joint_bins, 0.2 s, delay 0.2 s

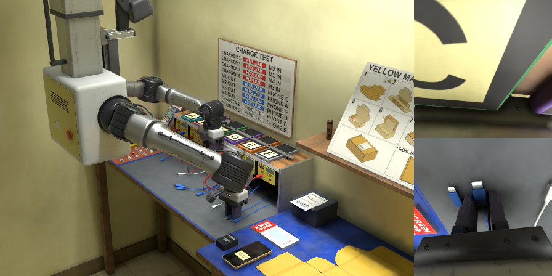R joints 63 66 -98 116 -116 66 -132, 385 -337 835, 0 0 -100, -14 99 0, 22. L joints 76 9 -90 87 -103 87 78, 498 -49 950, -1 0 -100, 0 -100 0, 15. Torso joints 378. Camera -680 -1661 1854, 54 75 -39, 81 -58 0

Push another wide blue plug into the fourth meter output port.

128 129 128 129 128 128 128 0 128 128 128 128 128 128 128 74 128
